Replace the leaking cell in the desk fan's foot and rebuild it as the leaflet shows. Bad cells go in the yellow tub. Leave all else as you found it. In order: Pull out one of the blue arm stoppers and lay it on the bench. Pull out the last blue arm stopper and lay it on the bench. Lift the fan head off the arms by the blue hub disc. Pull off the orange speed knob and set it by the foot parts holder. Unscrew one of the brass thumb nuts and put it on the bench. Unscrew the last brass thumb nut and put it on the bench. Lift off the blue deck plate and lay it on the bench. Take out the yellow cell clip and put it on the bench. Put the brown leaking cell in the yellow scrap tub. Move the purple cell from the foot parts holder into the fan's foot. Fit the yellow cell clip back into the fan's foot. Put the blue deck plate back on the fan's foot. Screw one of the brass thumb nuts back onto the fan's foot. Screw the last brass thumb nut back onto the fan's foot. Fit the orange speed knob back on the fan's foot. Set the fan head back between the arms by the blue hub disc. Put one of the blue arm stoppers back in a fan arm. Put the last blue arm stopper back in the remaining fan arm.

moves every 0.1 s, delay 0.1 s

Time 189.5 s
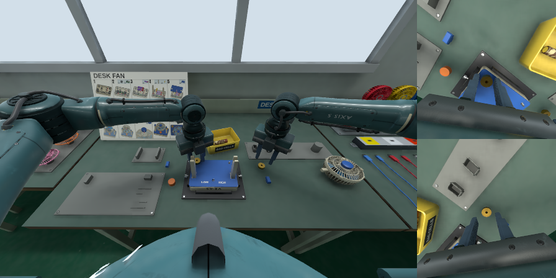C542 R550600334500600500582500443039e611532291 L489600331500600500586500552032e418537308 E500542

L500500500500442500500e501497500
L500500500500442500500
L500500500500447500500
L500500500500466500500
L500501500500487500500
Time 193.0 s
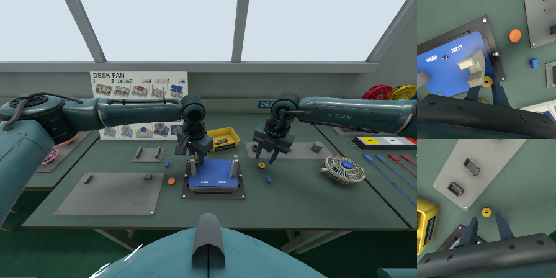C542 R550600334500600500582500443039e611532291 L489600331500600500422500563025e418538308 E500542

L500500500500535500500
hold
hold
hold
R500506500 L500500500500477500510
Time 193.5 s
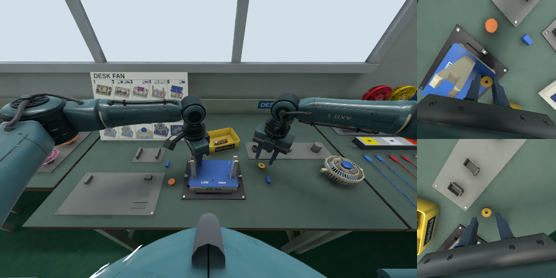C542 R550600334500600500582500442039e611532291 L489601331500600500454500589025e418539308 E500542

R500513500 L500500500500454500508
R500518500 L500500500500444500500e499499500
R499519500 L500500500500443500500
R500516500 L500500500500442500500e500498499
R500511500500499500500 L500500500500443500500
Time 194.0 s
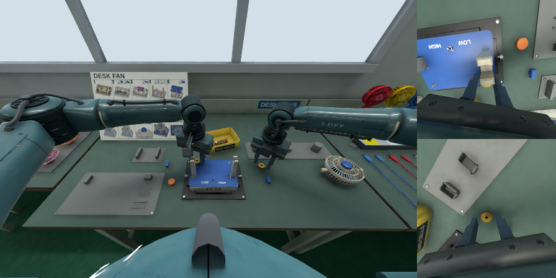C542 R550608334500600500582500443039e610535291 L489600331500600500403500525033e418539308 E500542

R500506500 L500500499500443500500
R500503500500500500474 L500500499500444500500e500499500
R500501500 L500500500500443500500
L500500501500443500500e501498500
L500500500500442500500
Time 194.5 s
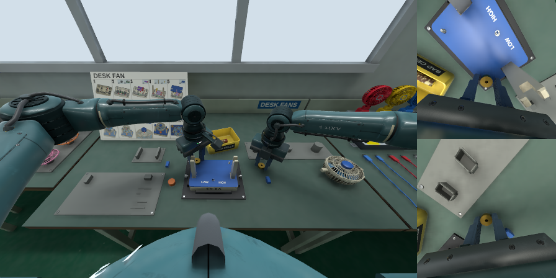C542 R550610334500600500582500443025e610536292 L489600331500600500429500430033e418538308 E500542

L500500500500442500500
Re500501500 L500500500500443500500e500498500
L500500500500443500500
L500500500500443500500
Re500501500 L500500500500443500500e500499500
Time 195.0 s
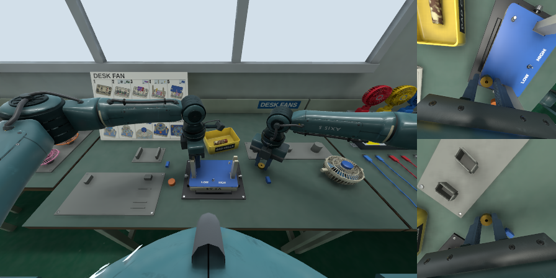C542 R550610334500600500582500443024e610537292 L489600331500600500525500403033e418538308 E500542

L500500500500443500500
L500500500500443500500
L500500500500444500500e499499499
Re500497500 L500500500500443500500
L500499500500443500500
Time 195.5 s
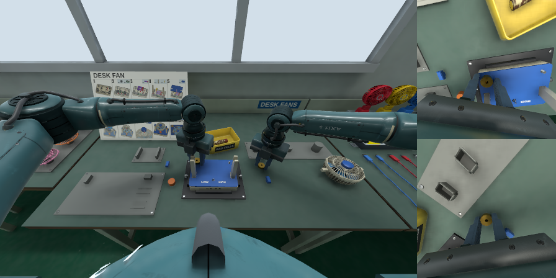C542 R550609334500600500582500443024e610537292 L489600332500600500596500472033e418537308 E500542

L500499500501442500500
L500501500500443500500
Re499500500 L500500500500444499500e499499500
L500500500500443499500
L500500500500444500500
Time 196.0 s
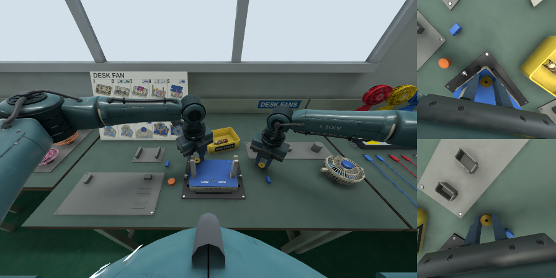C542 R550609334500600500582500443024e610535292 L489600331500600500573500569033e418536308 E500542

L500500500500443500500
L500500500500447500500e500498500
L500500500500466500500
hold
L500501500500498500500
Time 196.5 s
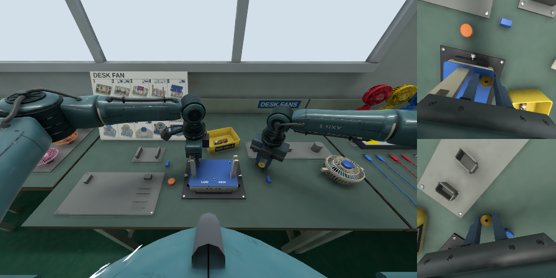C542 R550610334500600500582500443024e610535292 L489600331500600500499500600033e418536308 E500542

L500500500
hold
L500500500500504500484
L500500500500522500500
L500500500500541500500
L500500500500551500500e500499500
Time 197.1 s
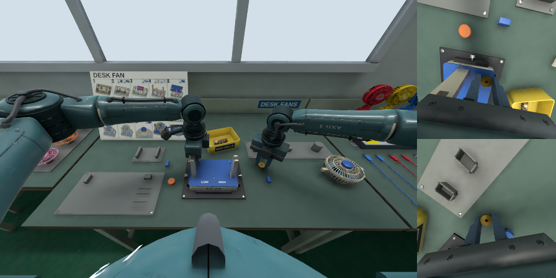C542 R550610334500600500582500443024e610535292 L489600331500600500511500599024e418537308 E500542

L500500500500553500500
L500500500500553500492
L500500500500553500500
L500500500500553500500e501498500
L500500500500553500500
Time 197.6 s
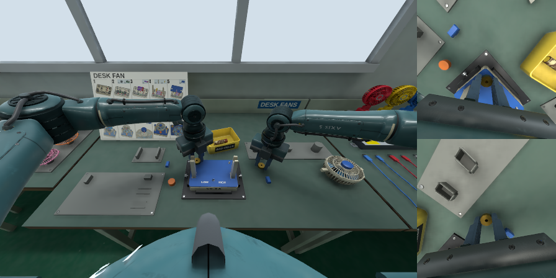C542 R550610334500600500582500443024e610536292 L489600331500600500587500548023e418538308 E500542

L500500500500553500500
L500500500500553500500
L500500500500553500500e500498500
L500500500500553500500
L500500500500553500500
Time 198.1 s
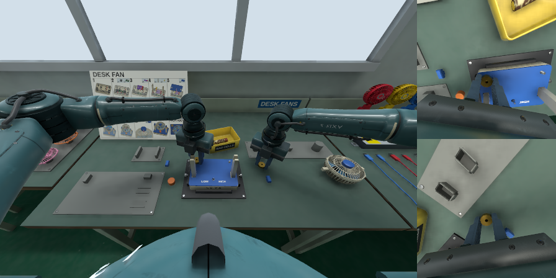C542 R550609334500600500582500443024e610535292 L489599331500600500590500456023e418537308 E500542

L500500500500553500500
L500500500500553500500
L500500500500553500500e500499500
L500500500500554500500
L500500500500553500500
